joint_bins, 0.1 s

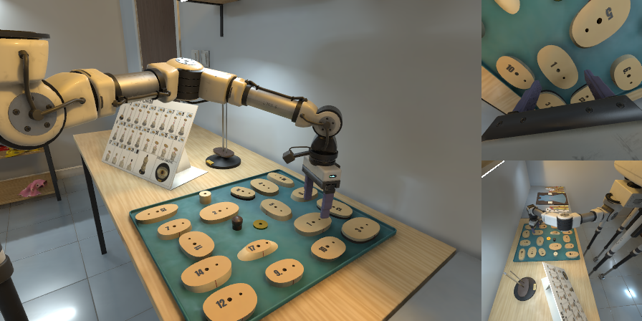R joints -27 94 105 81 -97 -76 -32, 814 -129 70, 0 0 -100, 37 93 0, 84. Torso joints 676. Base. Camera 280 -532 447, 54 76 -37, 82 -57 2

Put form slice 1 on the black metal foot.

128 127 128 127 128 128 117 195 128 128 128 128
